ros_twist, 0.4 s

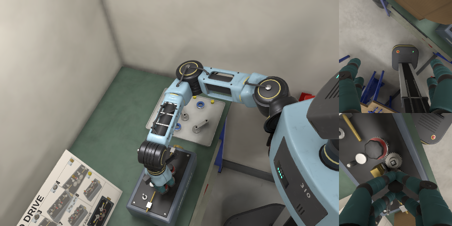R 441 -197 1004, 0 0 -100, -44 90 0, 0, tips 19 -5 131, 19 6 131, -19 6 131, -19 -6 130. L 379 163 1217, 0 0 -100, 0 -100 0, 112, tips 19 66 131, 19 -66 131, -19 -66 131, -19 66 131. Base. Camera 419 207 1978, -7 -57 -82, -96 25 -10

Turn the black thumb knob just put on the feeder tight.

right_twist: {linear: {x: 0.000, y: 0.001, z: -0.001}, angular: {x: 0.01, y: -0.01, z: -1.97}}
right_gripper: {position: 0.000}
right_thumb: {thumb_x: 0.000, thumb_y: 0.000, thumb_z: 0.000}
right_index: {index_x: 0.000, index_y: 0.000, index_z: 0.000}
right_middle: {middle_x: 0.000, middle_y: 0.000, middle_z: 0.000}
right_ring: {ring_x: 0.000, ring_y: 0.000, ring_z: 0.000}
left_twist: {linear: {x: 0.000, y: 0.000, z: 0.000}, angular: {x: 0.00, y: 0.00, z: 0.00}}
left_gripper: {position: 0.112}
left_thumb: {thumb_x: 0.000, thumb_y: 0.000, thumb_z: 0.000}
left_index: {index_x: 0.000, index_y: 0.000, index_z: 0.000}
left_middle: {middle_x: 0.000, middle_y: 0.000, middle_z: 0.000}
left_ring: {ring_x: 0.000, ring_y: 0.000, ring_z: 0.000}
cmd_vel: {linear: {x: 0.000, y: 0.000}, angular: {z: 0.000}}
